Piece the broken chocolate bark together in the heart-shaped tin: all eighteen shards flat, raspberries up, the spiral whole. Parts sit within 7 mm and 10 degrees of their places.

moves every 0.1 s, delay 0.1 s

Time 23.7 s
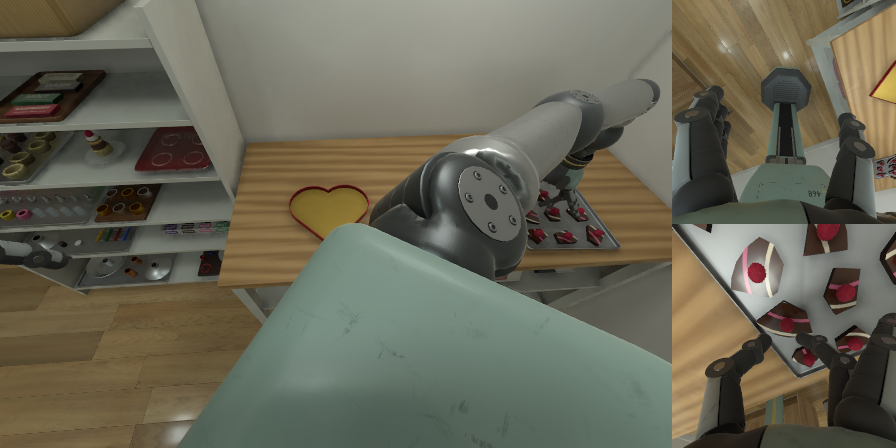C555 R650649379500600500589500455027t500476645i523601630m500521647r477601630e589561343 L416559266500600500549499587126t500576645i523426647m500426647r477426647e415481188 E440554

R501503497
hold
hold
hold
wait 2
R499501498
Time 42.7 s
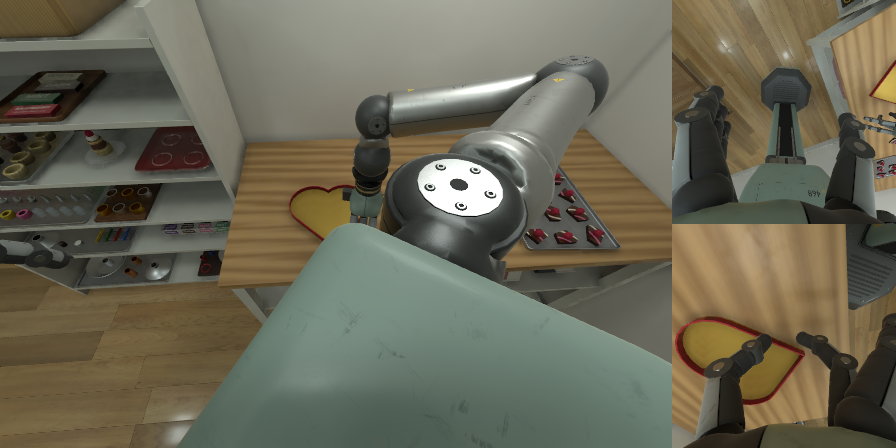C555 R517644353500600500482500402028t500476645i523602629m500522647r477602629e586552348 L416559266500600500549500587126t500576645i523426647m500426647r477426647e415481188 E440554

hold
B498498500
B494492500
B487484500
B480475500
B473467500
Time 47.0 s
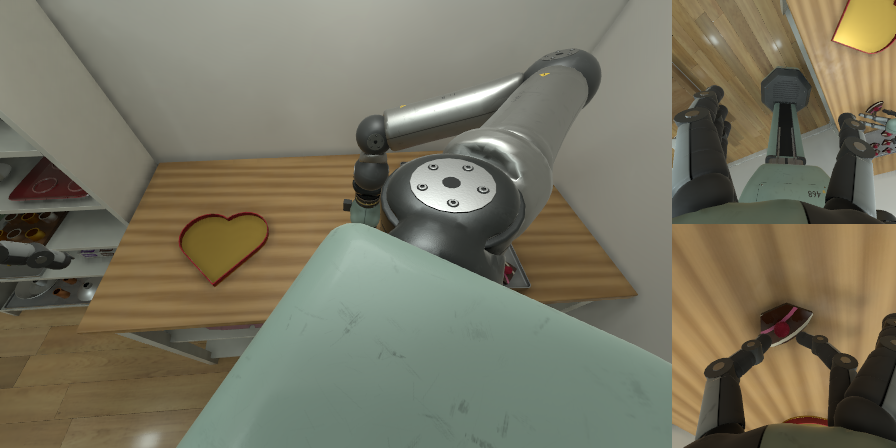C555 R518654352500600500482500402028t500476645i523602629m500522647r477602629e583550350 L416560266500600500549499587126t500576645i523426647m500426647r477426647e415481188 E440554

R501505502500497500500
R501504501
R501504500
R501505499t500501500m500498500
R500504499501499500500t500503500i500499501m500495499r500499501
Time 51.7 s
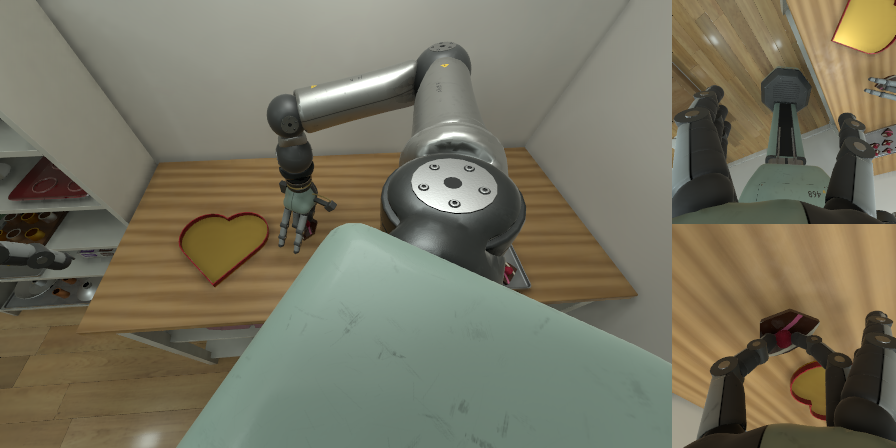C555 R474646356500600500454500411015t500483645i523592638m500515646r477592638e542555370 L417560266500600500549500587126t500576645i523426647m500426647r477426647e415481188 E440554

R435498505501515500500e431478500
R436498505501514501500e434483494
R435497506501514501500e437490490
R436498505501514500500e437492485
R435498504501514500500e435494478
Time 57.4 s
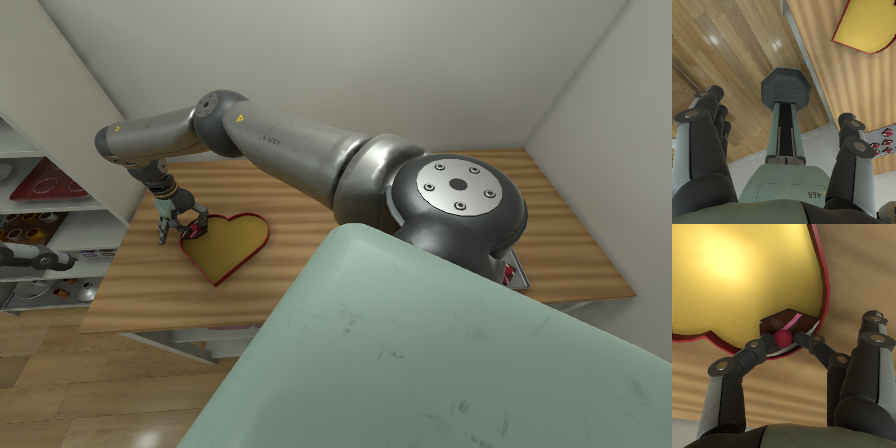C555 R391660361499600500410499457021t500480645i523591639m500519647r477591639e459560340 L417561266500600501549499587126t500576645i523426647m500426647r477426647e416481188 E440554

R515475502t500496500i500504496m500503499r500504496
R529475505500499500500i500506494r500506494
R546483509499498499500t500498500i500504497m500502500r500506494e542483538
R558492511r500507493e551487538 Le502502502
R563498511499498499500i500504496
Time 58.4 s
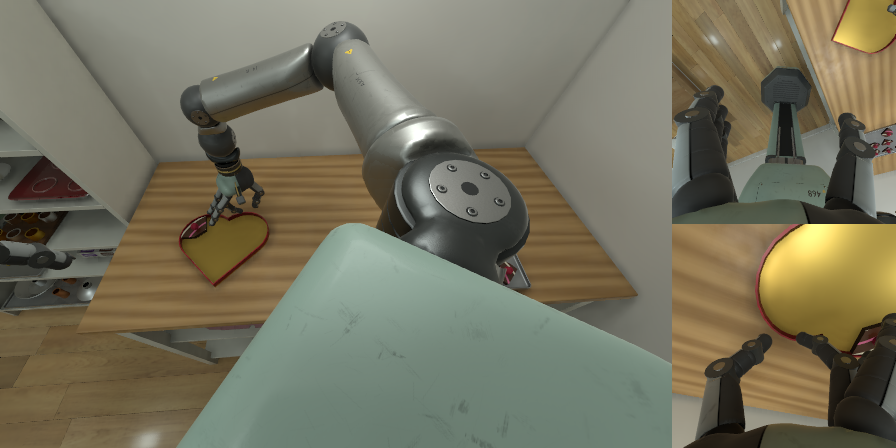C555 R436647371498600500412498453027t500477645i523602629m500522646r477598633e506548370 L417560266500600500549499587126t500576645i523426647m500426647r477426647e416481188 E440554

R561500511e556498504
R561500511500498500500
R561499511r500504496
R562499511500498499500
R562499512499498499500
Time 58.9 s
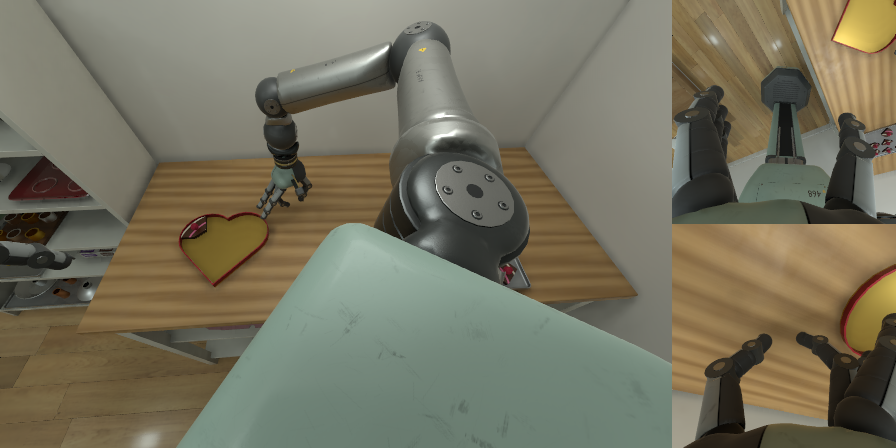C555 R470648378498600500413498450027t500477645i523602629m500522646r477598633e539549371 L417560266500600500549499587126t500576645i523426647m500426647r477426647e415481188 E440554

R560500512499498500500
R561500511500498500500r500504496
R560500511500498500500
R562500511500498500500r500506494
R562500511e539498475
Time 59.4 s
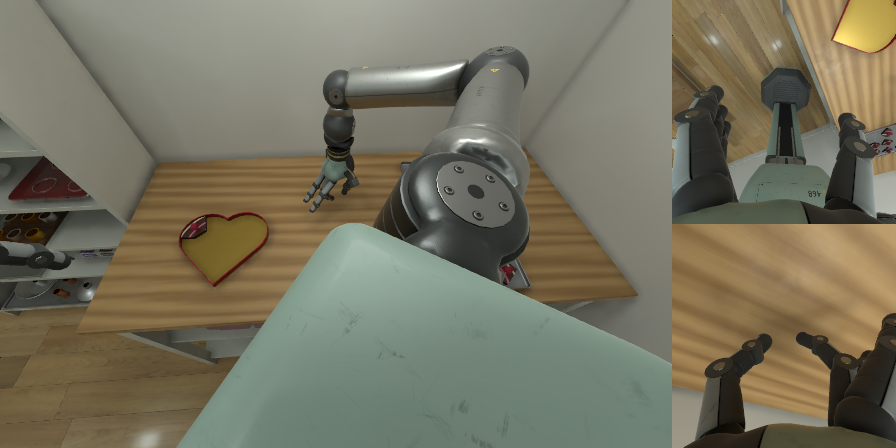C555 R503648386499600499415498447027t500477645i523602629m500522646r477598633e568555361 L417560266500600500549499587126t500576645i523426647m500426647r477426647e415481188 E440554

R562499512500498499500e533486475
R562499512r500504496e525478478
R560499512501499500500e520474480
R561499513501498500500
R562499513
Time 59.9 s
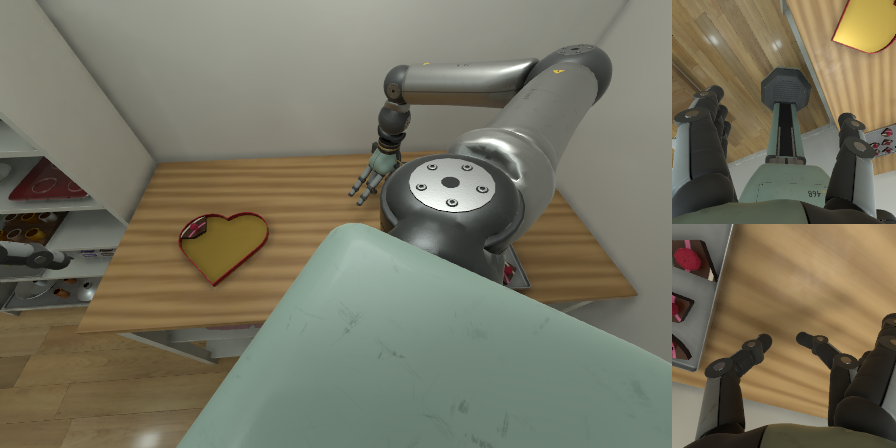C555 R537648394499600499417499444027t500477645i523602629m500522646r477599633e586547347 L416560266500600501549499587126t500576645i523426647m500426647r477426647e415481188 E440554

R560499512500498500500
R561499512r500504496
R561500511501498500500e507498491
R559500511
R551500510501499500500r500504496
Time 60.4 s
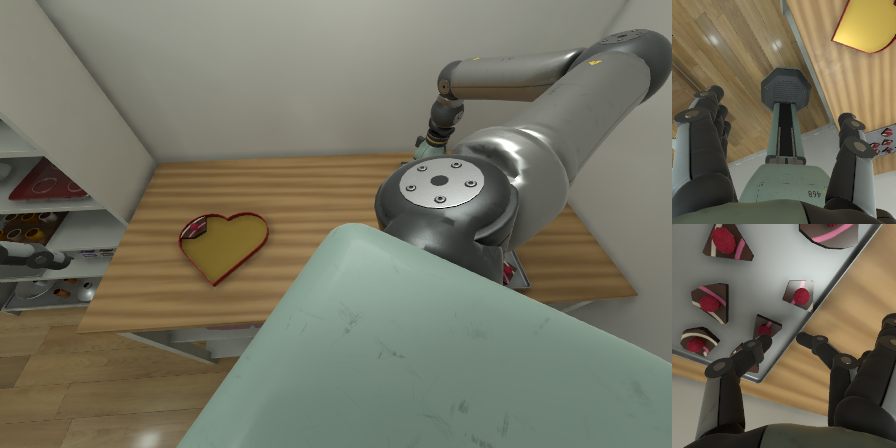C555 R571648401500600499420499441027t500477645i523602629m500522646r477598633e592542339 L416560266500600500549499587126t500576645i523426647m500426647r477426647e415481188 E440554

R544502508500499500500
R534505506500499500500
R523508504r500504496
R513508503
R507506500
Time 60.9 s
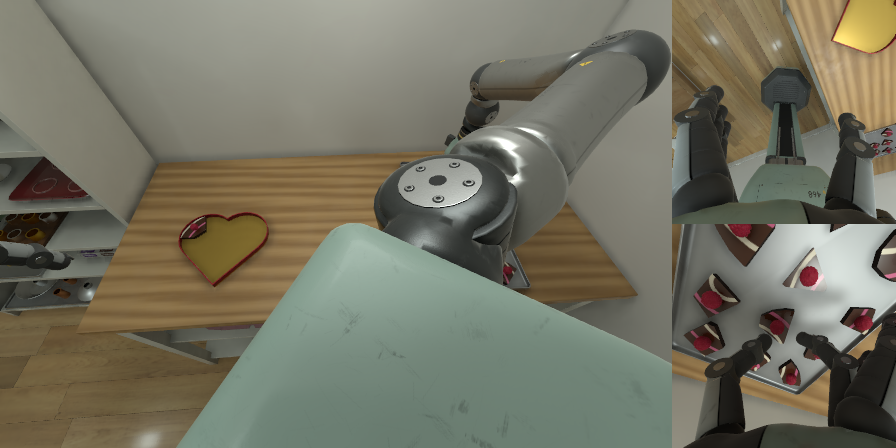C555 R592651406499600499421499439027t500477645i523602629m500522646r477598633e591542341 L416560266500600500549499587126t500576645i523426647m500426647r477426647e415481188 E440554

R503504499r500507494
hold
Rr500504496
Rr500501499
hold
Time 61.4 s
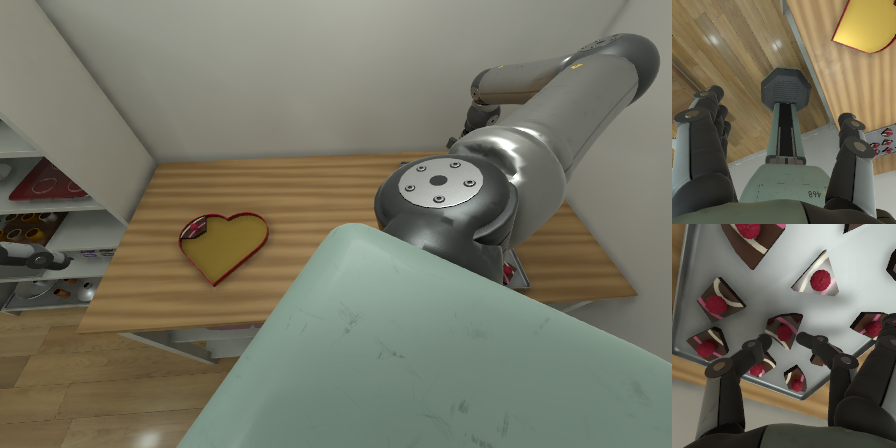C555 R594653407499600499421499439027t500477645i523602629m500522646r477603629e590543342 L416560266500600500549499587126t500576645i523426647m500426647r477426647e415481188 E440554

Rr500503498
hold
Rr500501499
hold
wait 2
R499499499
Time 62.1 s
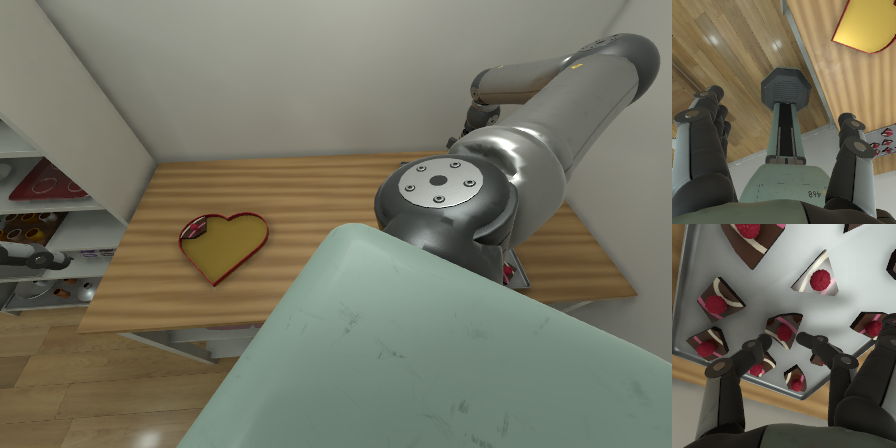C555 R594653407500600499421499439027t500477645i523602629m500522646r477603629e590543342 L416560266500600500549499587126t500576645i523426647m500426647r477426647e415481188 E440554

R498499499
hold
hold
hold
R500502500501498500500
R499505501
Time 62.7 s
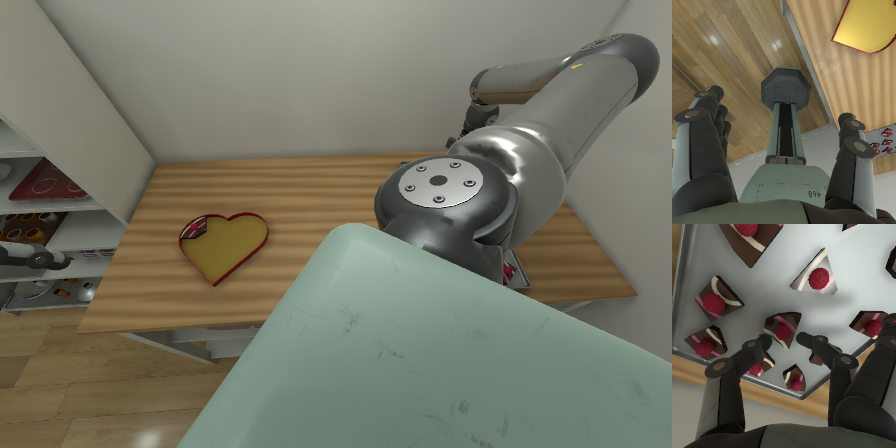C555 R594653407500600499421499439027t500477645i523602629m500522646r477603629e590543342 L416560266500600500549499587126t500576645i523426647m500426647r477426647e415481188 E440554

R498507501500498500500
R499508501t500502500m500499500
R500507499t500505500m500496500
R500505499
Rt500505500m500496500
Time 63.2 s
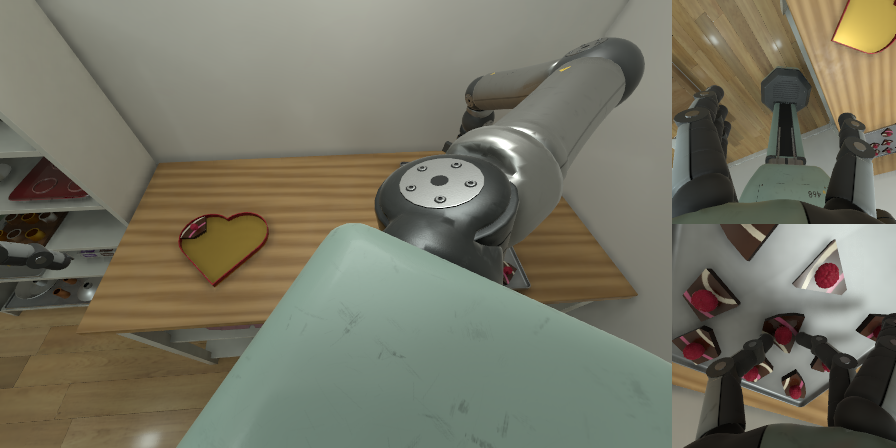C555 R593658408500600499422499437023t500479645i523602629m500520646r477603629e589545344 L416560266500600500549500587126t500576645i523426647m500426647r477426647e415481188 E440554

R501500499t500505500m500496500
Rt500505500m500496500
Rt500505500m500499500
Rt500502499i500499501m500496499r500499501
R500500498t500503498i500495504m500493497r500495504
Ri500494505r500494505
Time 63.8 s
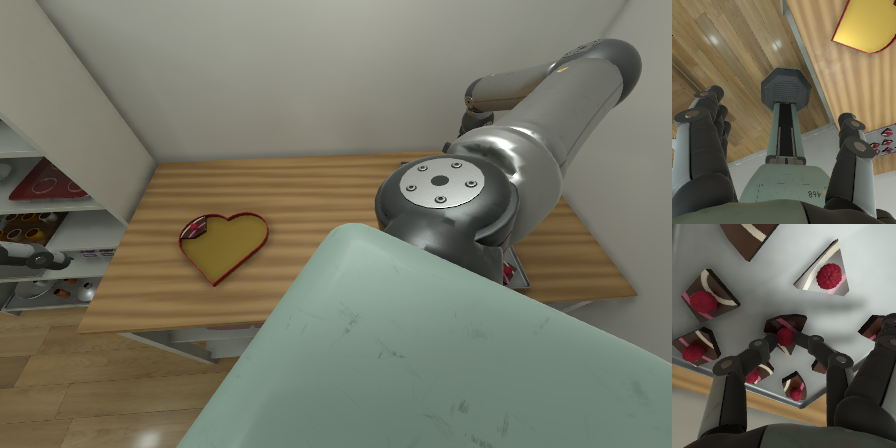C555 R593658408500600500422499437015t500484645i523602630m500517647r477602630e589545344 L416560266500600500549499587126t500576645i523426647m500426647r477426647e415481188 E440554

R500498499t500504499i500494505m500492498r500494505
R500495499t500505499i500494505r500494505
R500490499i500493505r500494505
R499485498500499500500i500494504m500494498r500496503
R492478496500496500500r500499500
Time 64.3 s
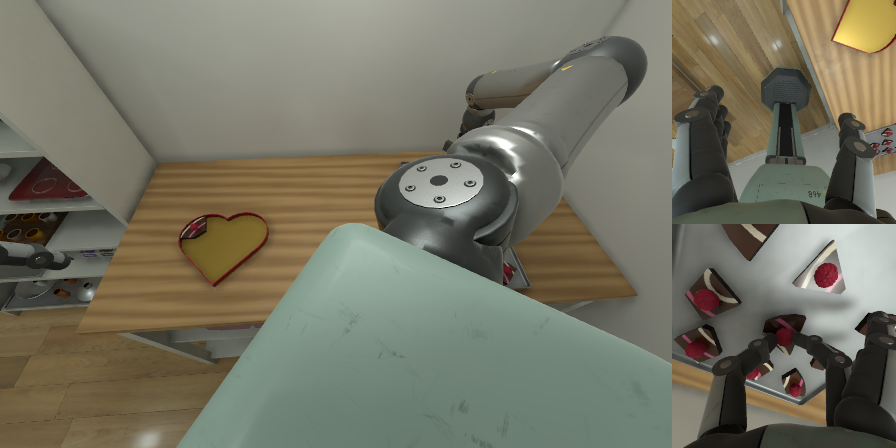C555 R593656408500600499422499437014t500484645i523592638m500516647r477593637e589545343 L416560266500600500549500587126t500576645i523426647m500426647r477426647e415481188 E440554

R481473494500491500500i500496502m500493498r500501499e506489491
R463478490500482500500e505490492
R449488487500475500500e501492497
R440495485500471500500e497496503
R440499485500471501500
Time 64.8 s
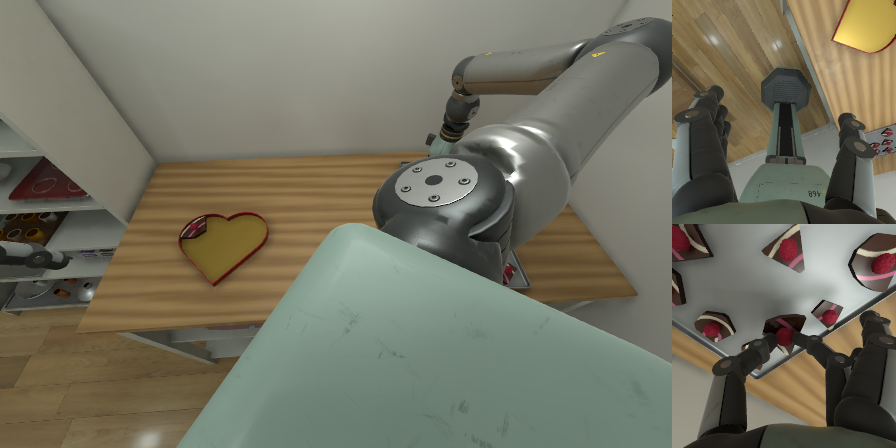C555 R575646403500600500445500416014t500484645i523587640m500516647r477590639e591539340 L416559266500600500549499587126t500576645i523426647m500426647r477426647e415481188 E440554

R438499486500470501500
R440499485499470501500
R440499484499470501500
R440499485500471501500
R440499485500471501500e478514522
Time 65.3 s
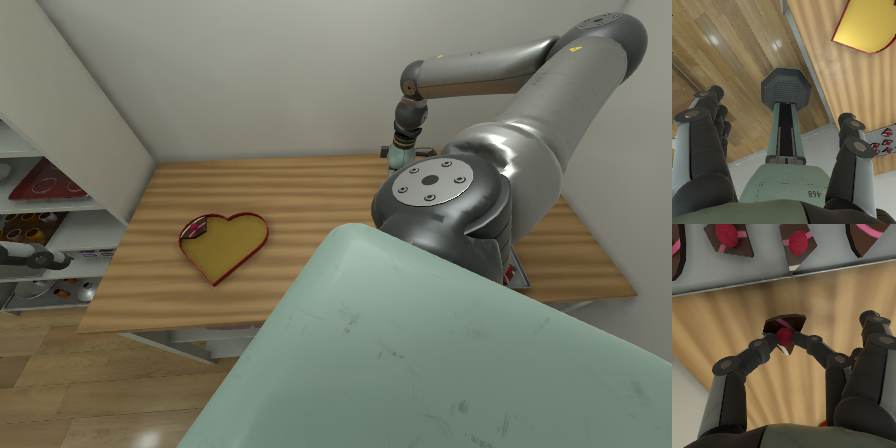C555 R544646396500600499494499400014t500484645i523587640m500516647r477590639e586539346 L416560266500600500549500587126t500576645i523426647m500426647r477426647e415481188 E440554

R439498485500470501500e476518523
R438498486500470501500
R439499486500471500500
R441499485500471500500
R439498484500470500500
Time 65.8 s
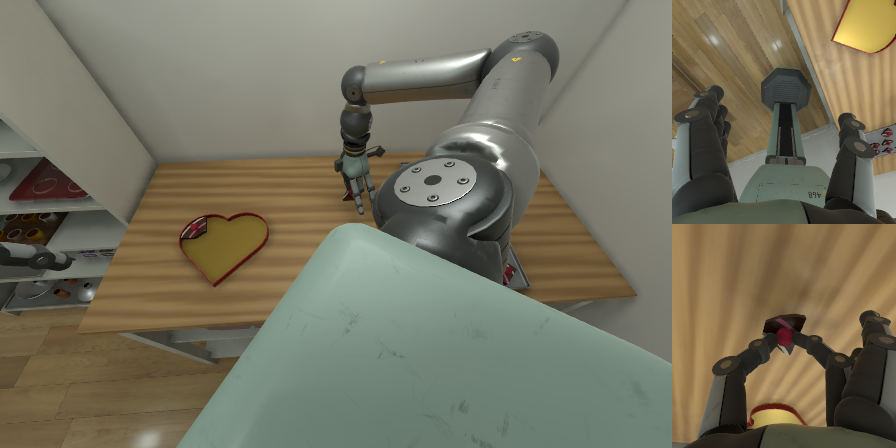C555 R507647387500600499553499415014t500484645i523587640m500516647r477590639e572548359 L416560266500600500549500587126t500576645i523426647m500426647r477426647e415481188 E440554

R440499485500471500500
R440499486500471501500
R440498486500471501500
R439499485500471501500e444511513
R440499485500471501500e442499510
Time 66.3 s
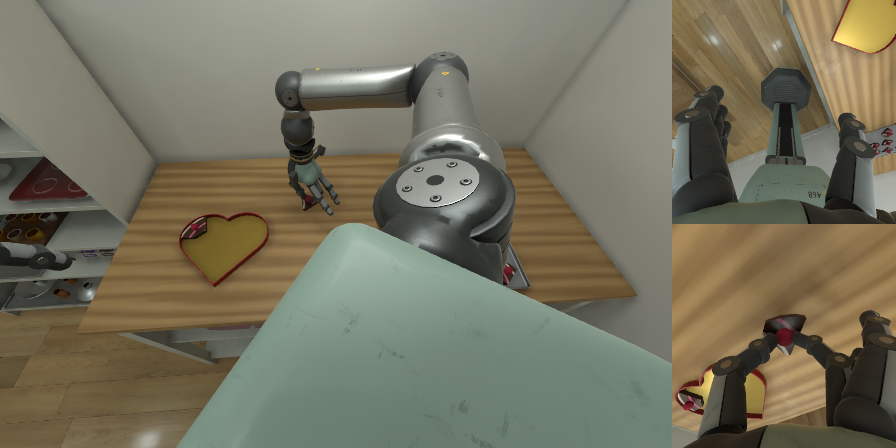C555 R474647379500600499590500457014t500484645i523587640m500516647r477590639e546559369 L417560266500600500549500587126t500576645i523426647m500426647r477426647e415481188 E440554

R440498485501470501500e438488507
R439498485501470500500e434481502
R440498486501471500500e433477497
R442498487500472501500e436476491 Le499501502
R447499488500474501500e442483486
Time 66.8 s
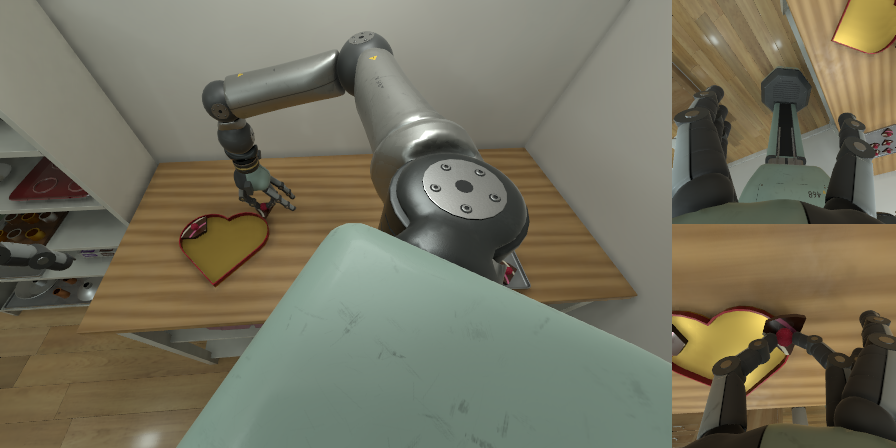C555 R440647371500600500599500512014t500484645i523587640m500516647r477590639e513552371 L417560266500600500549500587126t500576645i523426647m500426647r477426647e416481188 E440554

R456503489500478501500e450493484
R465507490500483501500
R478510494500489501500
R488513496500493500500
R495510498
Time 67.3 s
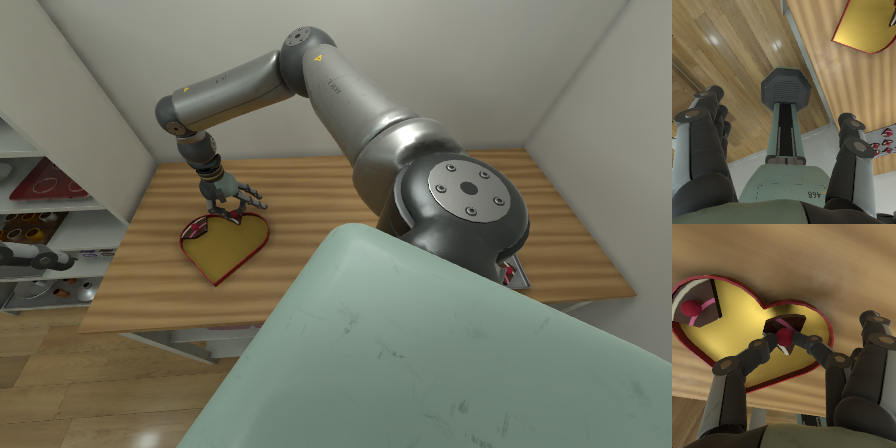C555 R421651367500600499590500544014t500484645i523587640m500516647r477590639e490548365 L417560266500600500549500587126t500576645i523426647m500426647r477426647e416481188 E440554

R499506498
hold
hold
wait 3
R501500499
R501502500501500500500
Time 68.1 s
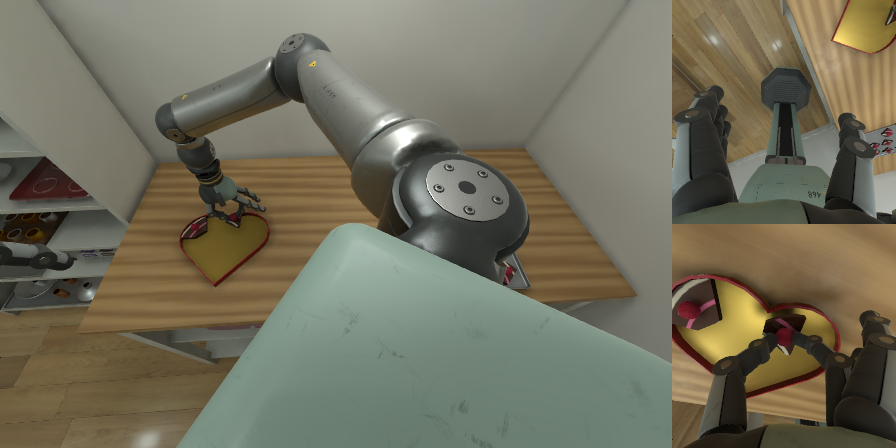C555 R420654367500600499589500545014t500484645i523587640m500516647r477590639e487550364 L417560266500600500549499587126t500576645i523426647m500426647r477426647e415481188 E440554

R501503500
R501503499
R501504499
R501504499
R501504499
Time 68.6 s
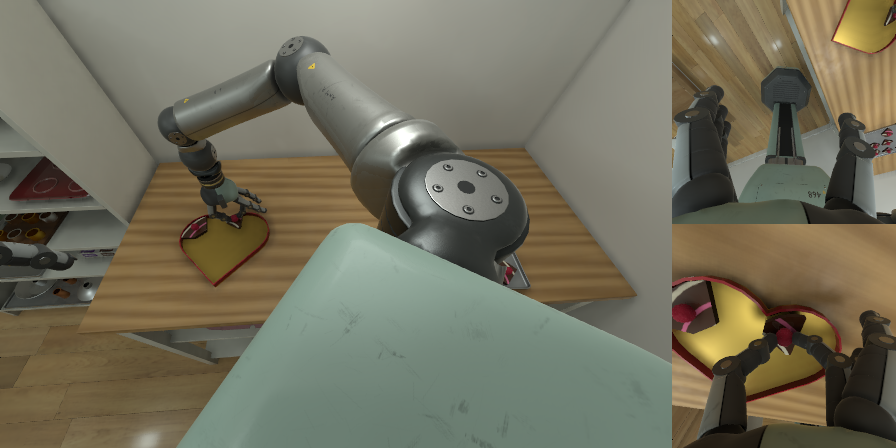C555 R420656367500600500589500545014t500484645i523587640m500516647r477590639e487551363 L417560266500600500549499587126t500576645i523426647m500426647r477426647e415481188 E440554

R501504500
R501504500
R500504500
R500503500t500502499m500496499r500502499
Rt500499500m500499500r500501500
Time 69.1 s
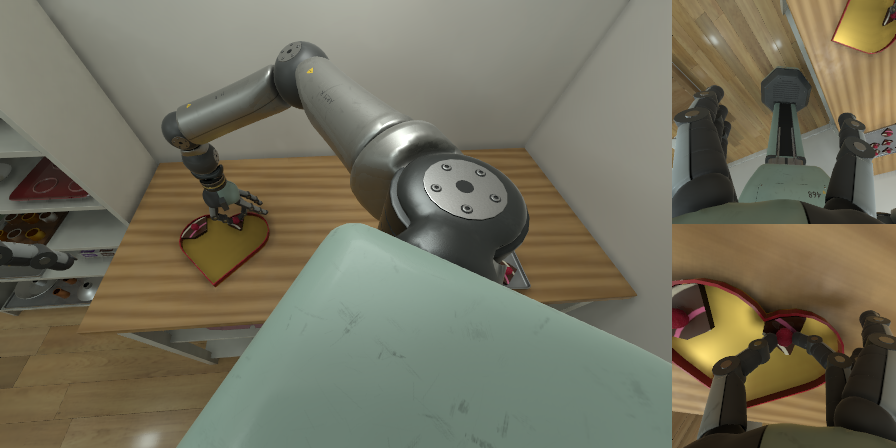C555 R420659367500600500589500545014t500484645i523587640m500516647r477590639e486553363 L417560266500600500549499587126t500576645i523426647m500426647r477426647e415481188 E440554

Rm500501500
R501499499
Rt500499500m500501500
Rm500502500
Rt500497500m500503500
Rm500502500
Ri500502499m500501500r500502498
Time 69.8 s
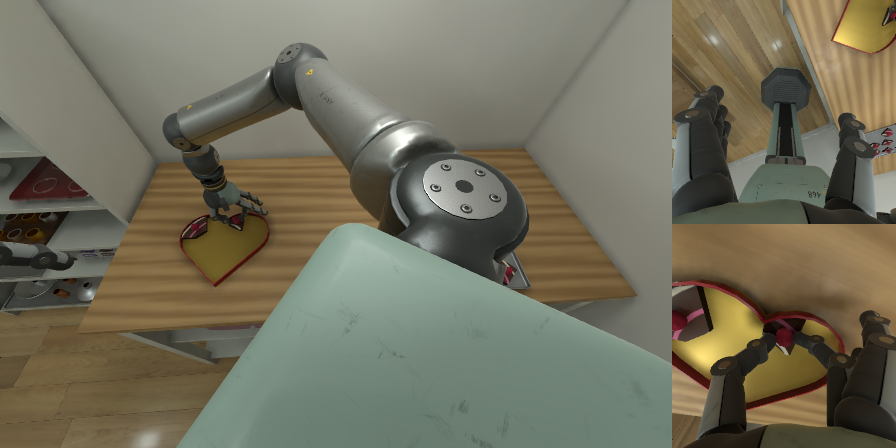C555 R420659368500600500589500545020t500481645i523587640m500519647r477590640e486553363 L417560266500600500549499587126t500576645i523426647m500426647r477426647e415481188 E440554

R500495499
R500487499m500499500
R506479497500503501500t500497500i500506496m500502500r500506496
R518474494501508500500i500510493r500511492
R533477491501514500500i500510493r500509493
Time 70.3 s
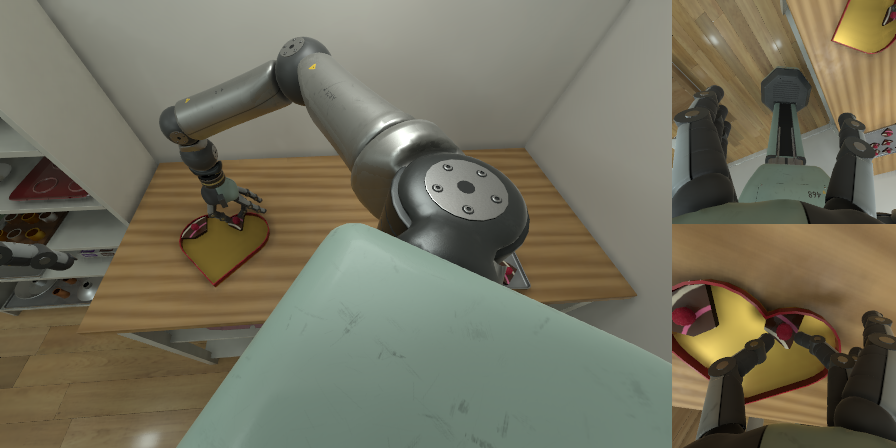C555 R421655368500600500590500543023t500479645i523590639m500520647r477588641e489551364 L417560266500600500549499587126t500576645i523426647m500426647r477426647e416481188 E440554

R550485488501520500500i500508494r500505496
R561494486501525500500i500505496r500506495
R564498485501527500500r500506495
R564500485501527499500i500502498
R562499485501527499500r500502498
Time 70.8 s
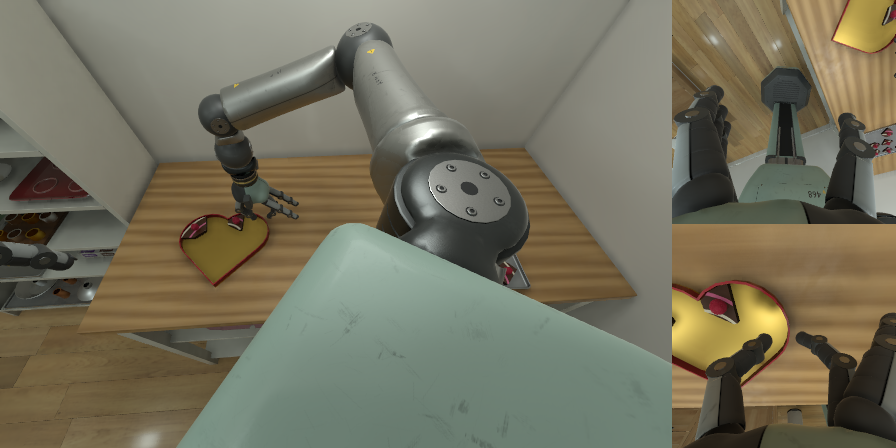C555 R448648362499600502600501506027t500477645i523601630m500522647r477600631e515550372 L417560266500600500549499587126t500576645i523426647m500426647r477426647e415481188 E440554

R563499484501527499500
R563499484501527499500r500501499
R563500484500527499500r500503497
R563500484500527499500r500503497
R563499485501527499500
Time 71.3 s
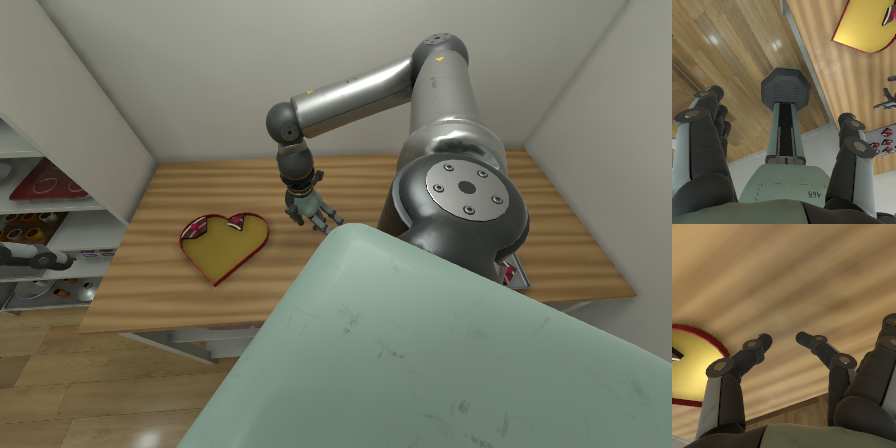C555 R482648355501600504590500456027t500477645i523602629m500522647r477601631e547553370 L417560266500600500549499587126t500576645i523426647m500426647r477426647e415481188 E440554

R561499485501526498500r500503497e559506471
R563500484500527498500e560504466
R560500484500527499500e557494460
R562499484500527498500e553477455 Le499499502
R563499485501527498500e547464451
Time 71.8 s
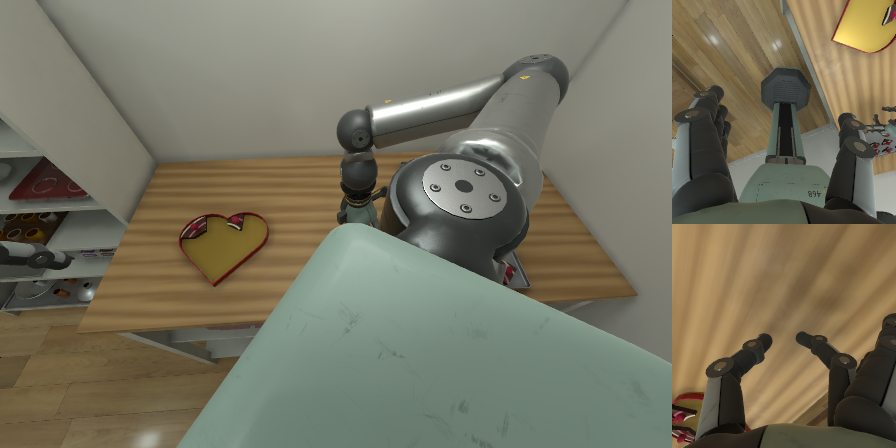C555 R516648348505600503556500417027t500477645i523602629m500522647r477600631e581553352 L417560266500600500549499587126t500576645i523426647m500426647r477426647e415481188 E440554

R563499486501526498500e545469442
R562499485500527499500e538471437
R562499484500527499500e531474434
R563499485500527499500e523476434
R561500485500527499500e511467445
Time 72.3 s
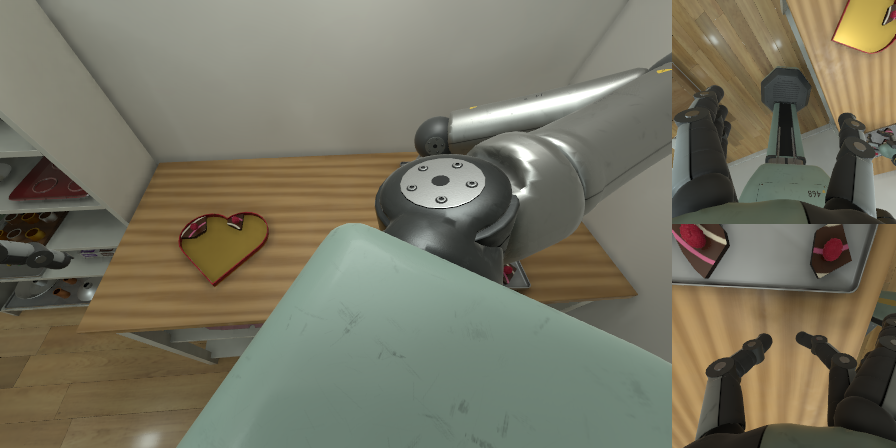C555 R551647341508600500508500400027t500477645i523602629m500522647r477600631e603536320 L416560266500600501549499587126t500576645i523426647m500426647r477426647e415481189 E440554

R563500485500528499500e496453463
R562499486500527499500e483445485
R563499486500527498500e476447502
R563498487500526498500e478460509
R559499488500525499500e482475513
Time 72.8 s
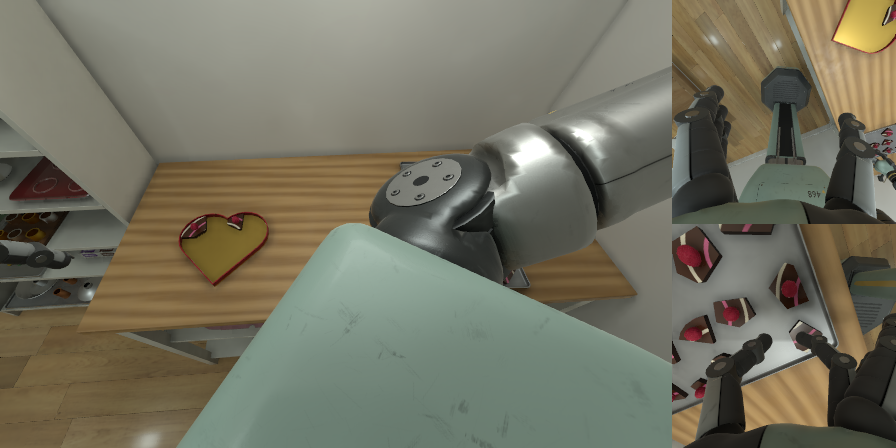C555 R582647335509599496462500407027t500477645i523602629m500522647r477600631e600512304 L416560266500600501549499587126t500576645i523426647m500426647r477426647e415481189 E440554

R554500488500523499500e486486518
R546503489499519499500e490495520
R534505491500514499500e495502519
R523508494500510499500e497507518
R513508496500506500500e498508516
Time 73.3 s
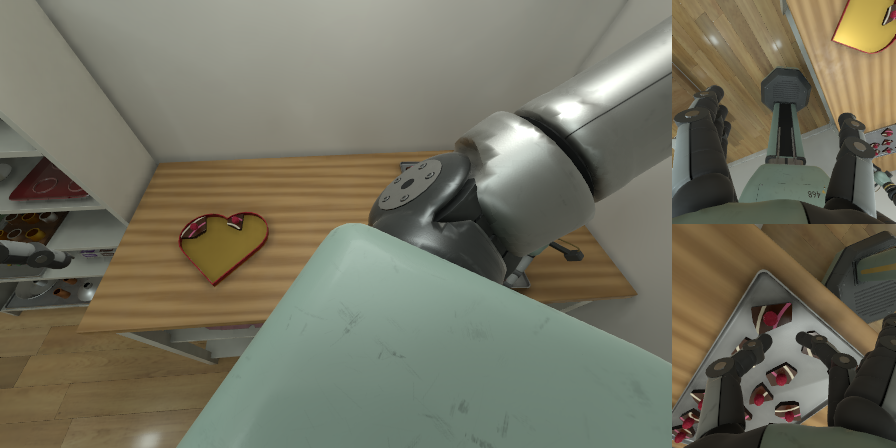C555 R612649328508599491426500432027t500477645i523602629m500522647r477600631e593505313 L416560266500600500549500587126t500576645i523426647m500426647r477426647e414481189 E440554

R505507498e498507514
R502504499e498504510
Re499502504
hold
R500499498
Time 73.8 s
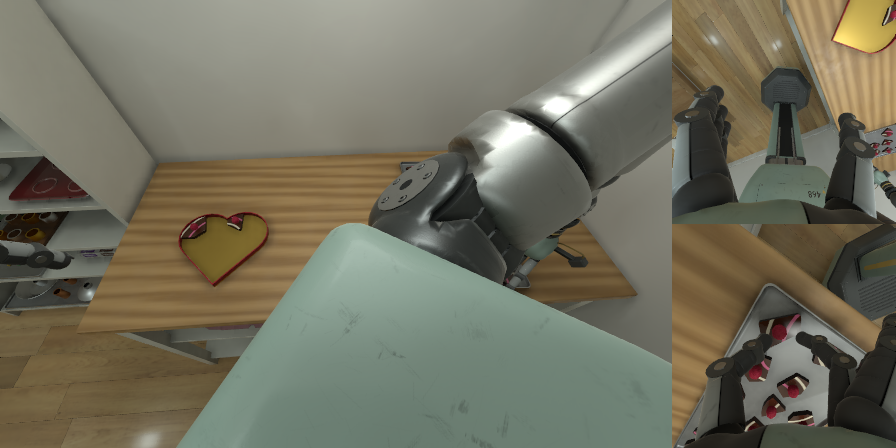C555 R615652328507599490423499436027t500477645i523602629m500522647r477600631e592508319 L416560266500600500549499587126t500576645i523426647m500426647r477426647e414481189 E440554

hold
hold
hold
R501501501
R502502502
R503504502
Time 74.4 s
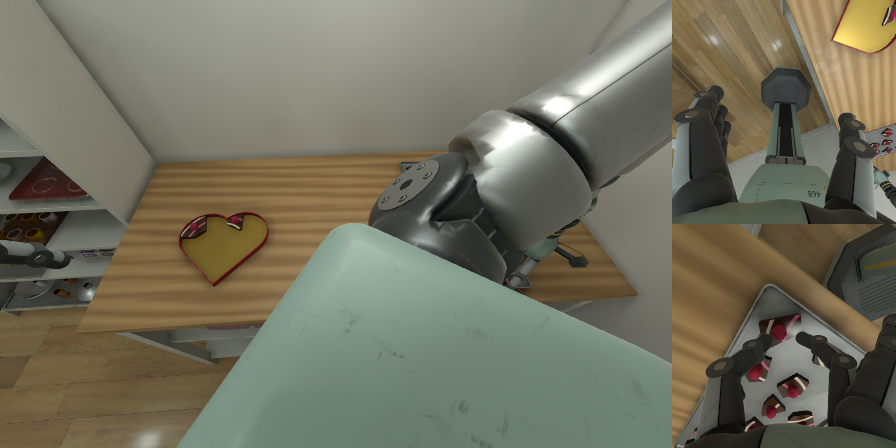C555 R616652328507599490423500436027t500477645i523602629m500522647r477600631e592508319 L416560266500600500549499587126t500576645i523426647m500426647r477426647e415481189 E440554

R503506502
R502509501
R500510500t500503500m500497500r500502498
R500509499t500506500m500494500
R501506498m500494500
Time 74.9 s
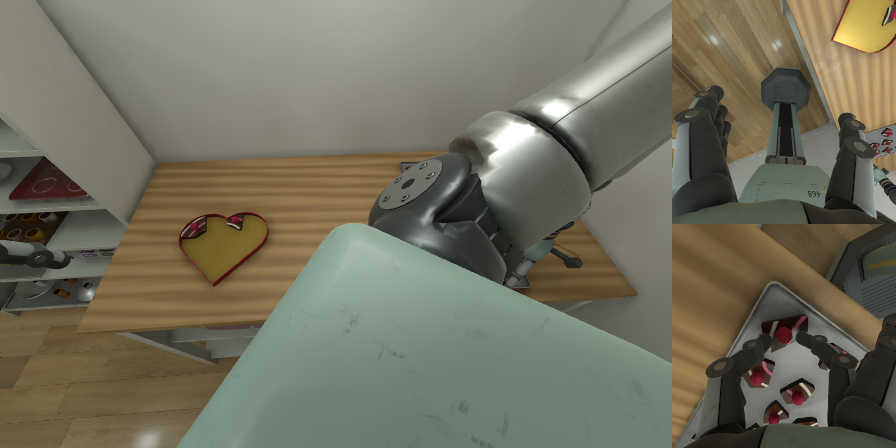C555 R616657329507599490423499436026t500477645i523602629m500521647r477600631e594512321 L416560266500600500549499587126t500576645i523426647m500426647r477426647e414481189 E440554

R500504499t500506500m500494500
Rt500506499m500494499
R499501499t500506499m500498499
Rt500503499i500499501m500494498
Rt500504498i500495504m500491497r500499500
Ri500494505r500497502
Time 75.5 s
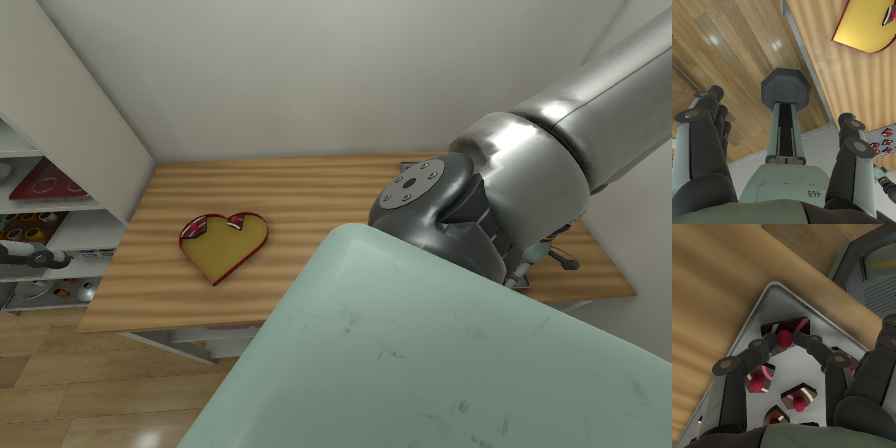C555 R617658329508599491423500436015t500484645i523602629m500516647r477599632e595514321 L416560266500600501549499587126t500576645i523426647m500426647r477426647e415481189 E440554

Ri500494505r500497502
R499499499i500494505r500499501
R500497499i500493505r500501499
R500492499i500493504
R498485499
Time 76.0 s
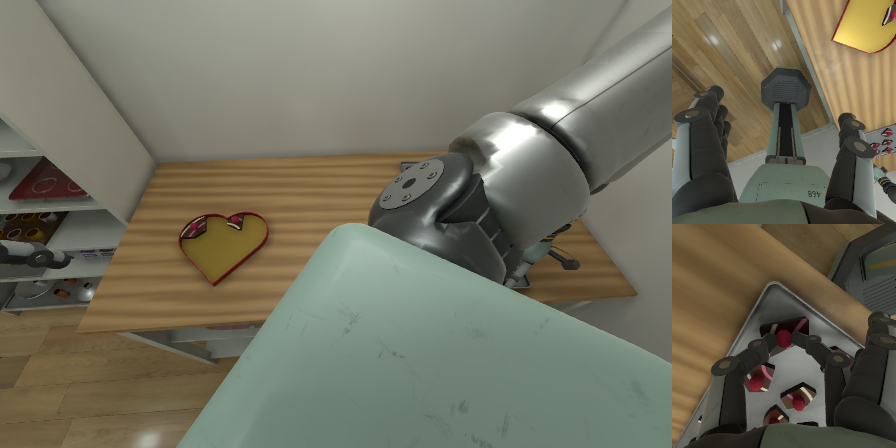C555 R617658329507599490423500436014t500483645i523592637m500515647r477593637e594513321 L416560266500600500549500587126t500576645i523426647m500426647r477426647e414481189 E440554

R492477501501499500500i500496502r500497502
R483471503502498501500e480473505
R465477506502497502500r500496503e475474512
R449487510503496503500e481482509
R442495512503495503500e488490505
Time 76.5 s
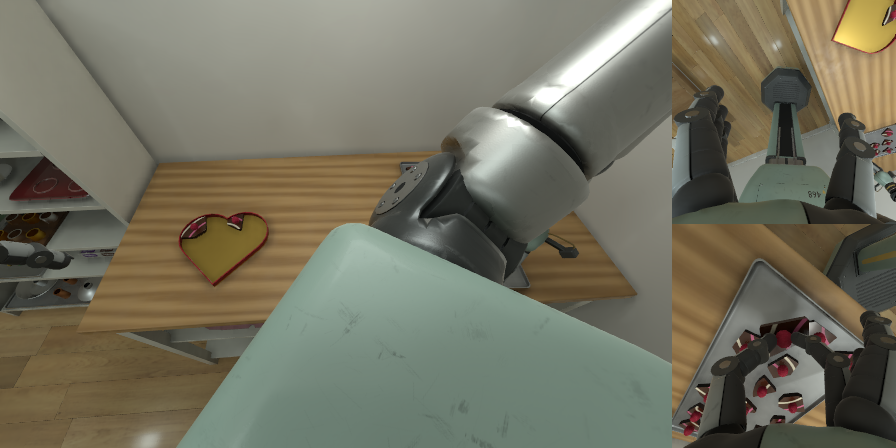C555 R605647332506600493425500433014t500483645i523587640m500515647r477590639e586502323 L416560266500600501549499587126t500576645i523426647m500426647r477426647e414481189 E440554

R441498512503495502500e491494507
R440500511502495502500r500501499e492499510
R440499511502495502500e493502513
R438499512502495502500e493505516
R440499512501495502500r500498501e493509519
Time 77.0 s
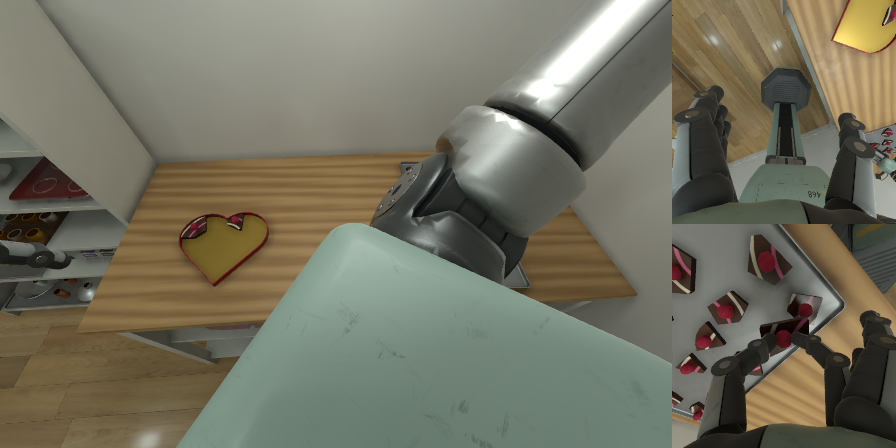C555 R572646338503600498432500427014t500483645i523587640m500515647r477590639e581499327 L416560266500600500549500587126t500576645i523426647m500426647r477426647e415482189 E440554

R439500512501494502500
R440500513501494501500
R441499512501495501500r500498501
R440499512501495501500
R439499512501495501500
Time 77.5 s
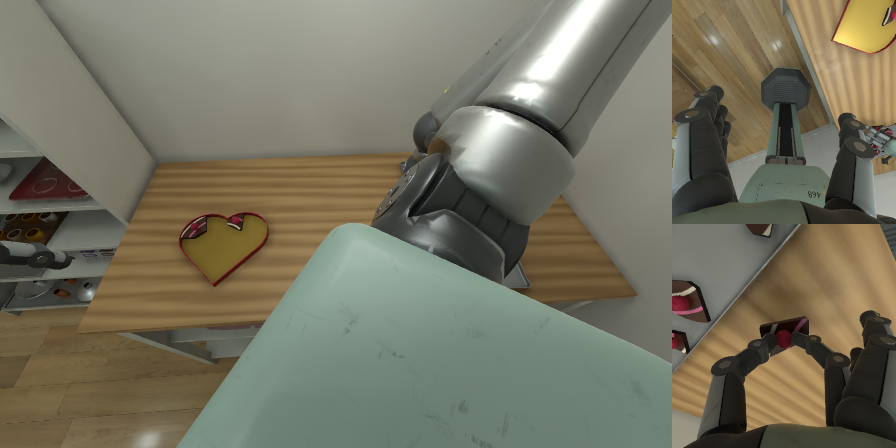C555 R541646344501600499439500421014t500483645i523587640m500515647r477588640e576507340 L416560266500600500549500587126t500576645i523426647m500426647r477426647e415481189 E440554

R438499513501495500500
R437499513500494500500
R439499513500494500500
R442499512500495500500
R445499511500496499500
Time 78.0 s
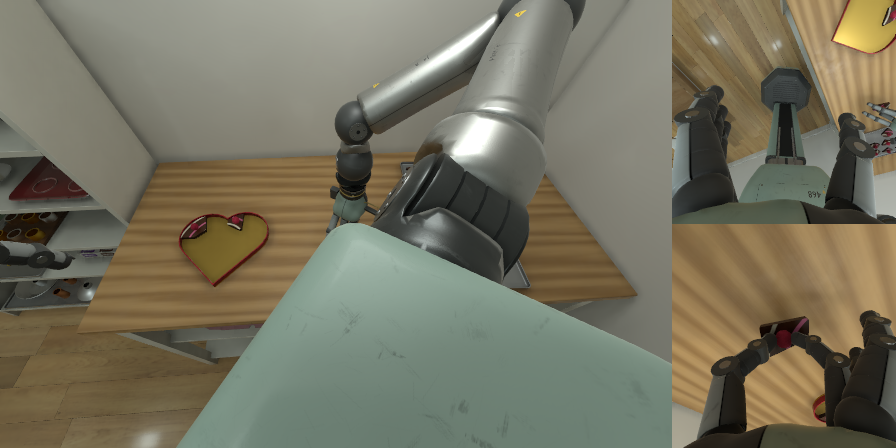C555 R505646352500600499448499415014t500483645i523587640m500515647r477587641e568531358 L417560266500600500549500587126t500576645i523426647m500426647r477426647e415481188 E440554

R459499507500497499500e475572516
R477499503501498499500e480536509
R485499502501498500500e484513506
R488498501501498500500e485504506
R488499501e485501506
